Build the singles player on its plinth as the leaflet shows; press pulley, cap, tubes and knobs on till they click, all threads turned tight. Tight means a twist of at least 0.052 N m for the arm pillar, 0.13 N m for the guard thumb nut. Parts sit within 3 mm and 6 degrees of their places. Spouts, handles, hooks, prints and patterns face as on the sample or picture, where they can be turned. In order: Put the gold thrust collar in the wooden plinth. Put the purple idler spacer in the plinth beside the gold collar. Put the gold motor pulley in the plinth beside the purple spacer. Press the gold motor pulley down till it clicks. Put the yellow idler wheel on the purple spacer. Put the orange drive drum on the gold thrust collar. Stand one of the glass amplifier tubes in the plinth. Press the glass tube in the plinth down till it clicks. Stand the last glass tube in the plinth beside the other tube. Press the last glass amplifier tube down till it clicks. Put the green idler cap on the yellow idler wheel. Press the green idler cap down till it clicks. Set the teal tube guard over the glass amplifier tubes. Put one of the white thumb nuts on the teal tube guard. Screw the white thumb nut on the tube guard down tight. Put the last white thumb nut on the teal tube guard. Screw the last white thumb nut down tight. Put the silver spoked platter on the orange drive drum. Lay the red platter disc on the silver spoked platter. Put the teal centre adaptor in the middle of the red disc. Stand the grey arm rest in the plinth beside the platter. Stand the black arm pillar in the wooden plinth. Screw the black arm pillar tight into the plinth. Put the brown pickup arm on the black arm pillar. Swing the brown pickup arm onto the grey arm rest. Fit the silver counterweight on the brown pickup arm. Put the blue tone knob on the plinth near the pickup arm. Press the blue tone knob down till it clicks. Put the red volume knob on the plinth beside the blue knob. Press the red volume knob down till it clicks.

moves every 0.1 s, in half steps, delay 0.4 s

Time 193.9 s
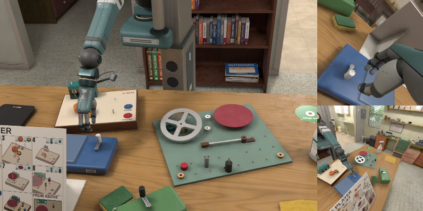C535 R427704509500600500472500404031t515524624i523570625m506570625e451617617

B479500500
B491500501
B498500506
B501500516
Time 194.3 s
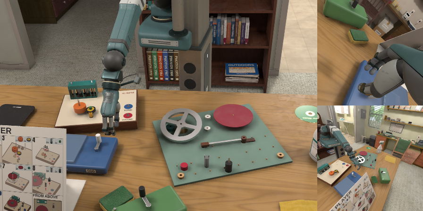C535 R447704502500600500472500404031t515524624i523570625m506570625e473617610

B500500529
R506498499 B500500542
B500500553
R502500500 B500500561
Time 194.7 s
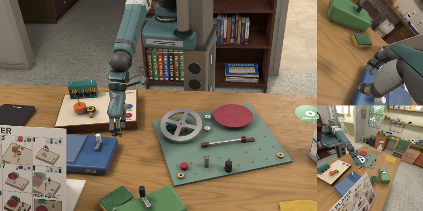C535 R452704500500600500473500404031t515524624i523570625m506570625e478617608

B500500568
R502500502 B500500573
B500500576
B500500577
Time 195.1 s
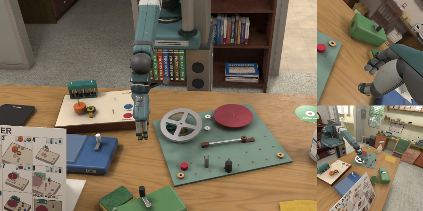C535 R478704493500600500486500401031t515524624i523570625m506570625e487617604

B500500575
B500500572
R500498500500500500500 B500500566
B500500558
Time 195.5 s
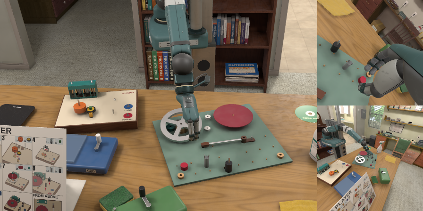C535 R520704490500600500508500400031t515524624i523570625m506570625e504617600

R500500500 B500500548
R498500500 B500500538
B500500526
B500500513
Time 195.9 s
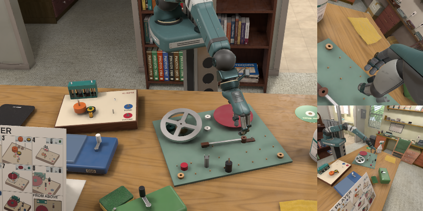C535 R559704495500600500529500404031t515524624i523570625m506570625e522617599

R498500500
hold
hold
hold
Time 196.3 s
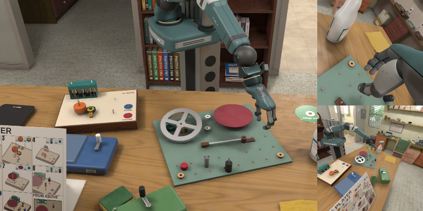C535 R578704501500600500539500408031t515524624i523570625m506570625e531617601

R480506512500502500500
R458514525500504500500
R436520537500508500500
R424526546500510500500
